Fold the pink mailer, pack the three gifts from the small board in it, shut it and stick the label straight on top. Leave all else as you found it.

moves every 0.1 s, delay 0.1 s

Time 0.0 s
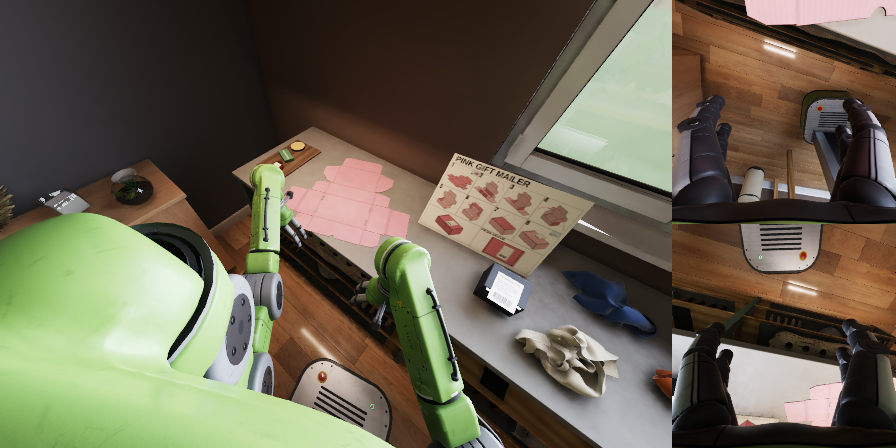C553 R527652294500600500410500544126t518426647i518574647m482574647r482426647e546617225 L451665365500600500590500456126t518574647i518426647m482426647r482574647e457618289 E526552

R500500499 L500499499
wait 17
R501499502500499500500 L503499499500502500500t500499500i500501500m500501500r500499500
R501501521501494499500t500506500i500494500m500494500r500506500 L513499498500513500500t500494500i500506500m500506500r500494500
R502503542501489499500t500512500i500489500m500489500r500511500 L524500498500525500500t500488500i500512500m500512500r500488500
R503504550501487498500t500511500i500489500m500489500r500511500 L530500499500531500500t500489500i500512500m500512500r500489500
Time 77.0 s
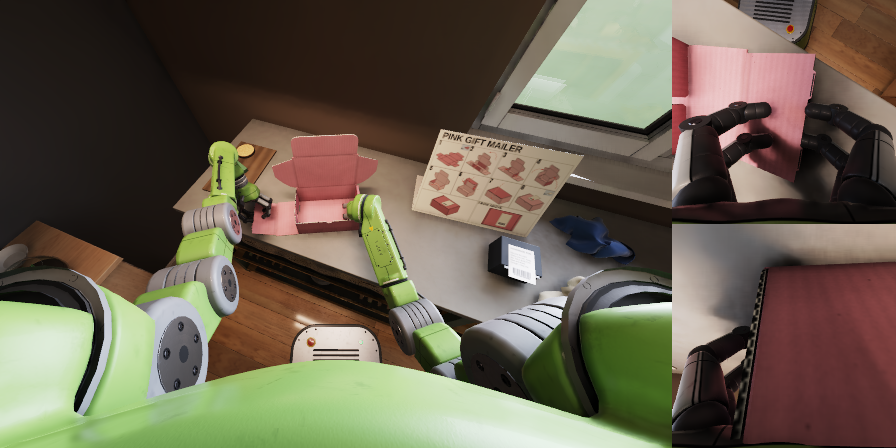C561 R518683367498584554400501494005t519484629i518505626m482505629r482484628e542636260 L426684360524591467403520484033t518528630i518479629m482480627r482522630e431610308 E500560

Re501499497 L503501496502516498500r500501500e505509496
L502501496505514498500t500500501m500498501
L500502496508512498500i500499500
L499502496509511498500i500499500
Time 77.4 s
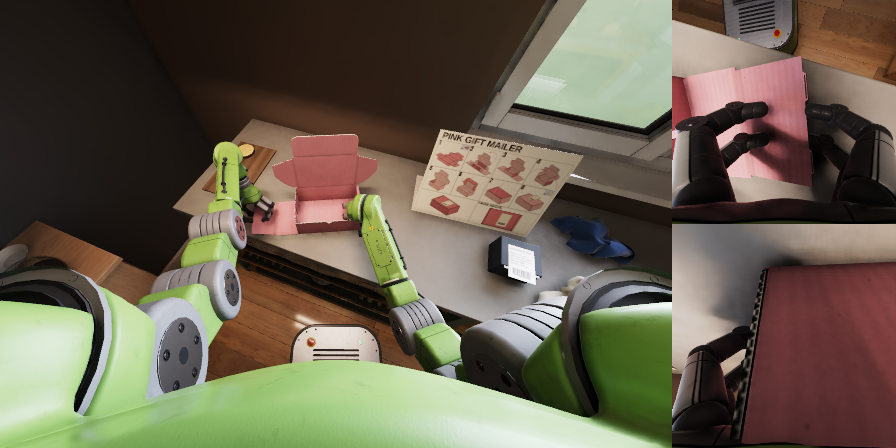C561 R518683367497584554400501494005t519484629i518505626m482505629r482484628e542635260 L426684357519593467403524511036t518528630i518476630m482476629r482524630e433616303 E500560

L499501497509511498500i500498500m500498501r500501500
L500501497511511498500i500496501m500496502r500504501
L501501497514511498500t500501500i500495501m500494502r500506501
L502501497515511497500i500496500m500494501r500506500
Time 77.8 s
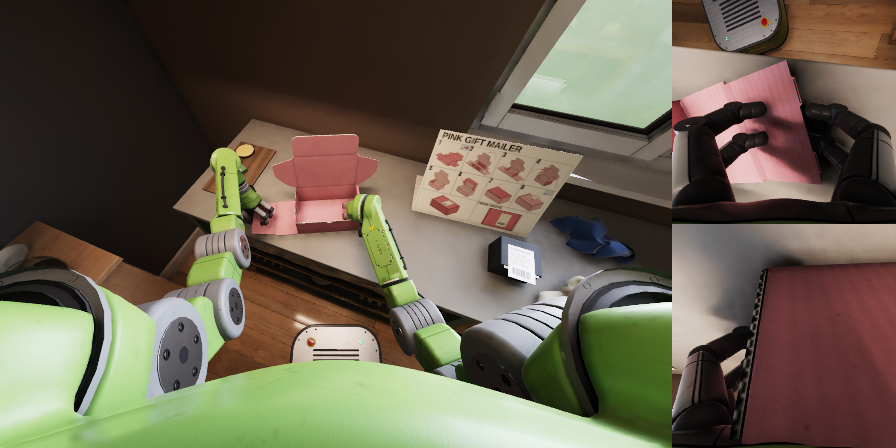C561 R518683367497584554400500494005t519484629i518505626m482505629r482484628e542635260 L426685356518596480408524530038t518528631i518474631m482474630r482527631e435624293 E500560

L502501498513508497500m500495500
L504501501507498499500t500501500m500499500
L507502504502488500500
L510502506500483500500i500499501m500502500r500499500
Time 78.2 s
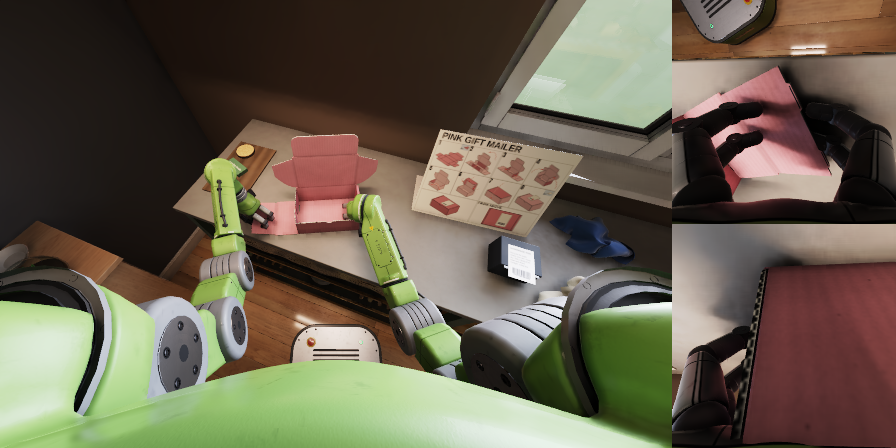C561 R518683367497584554400501494005t519484629i518505626m482505629r482484628e542635261 L427685356520598494410521537042t518529631i518471630m482469631r482532631e436629287 E500560

L510501506499482500500r500498500
L509501506499482500500i500499501r500497500
L509501506499482500500
L509501506499483500500r500497499
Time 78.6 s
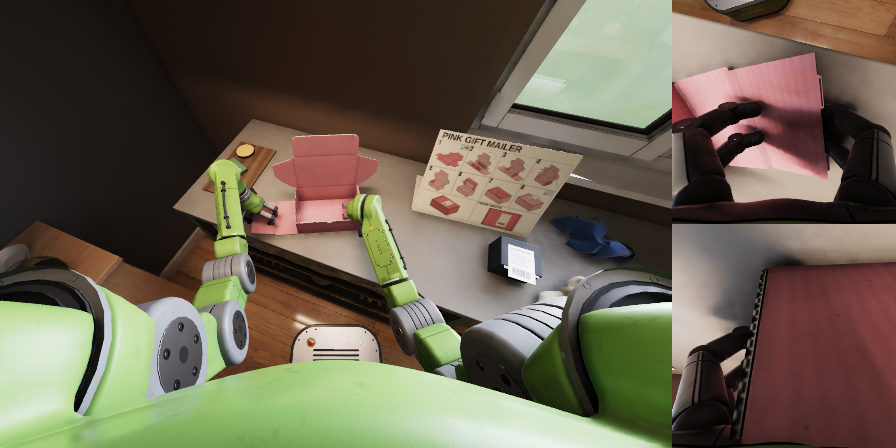C561 R518683367497584554400500494005t519484629i518505626m482505629r482484628e542635260 L431685358521598498403521511043t518530631i518470631m482470631r482532631e437629286 E500560

L509501506499485500500r500497499
L506501504499491500500
Lr500497500
hold
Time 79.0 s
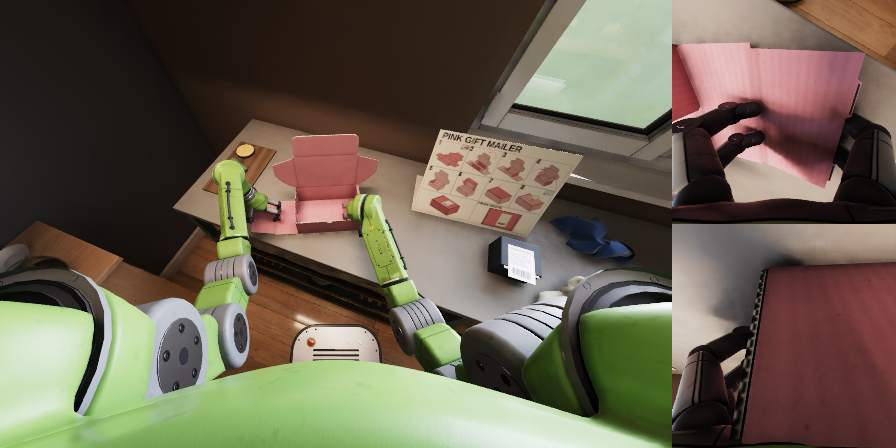C561 R518683367497584554400500494005t519484629i518505626m482505629r482484628e542635260 L434685360522598501403522494044t518530631i518470631m482471631r482530630e438629285 E500560

hold
L509495501m500500499
L517490501
L519487502
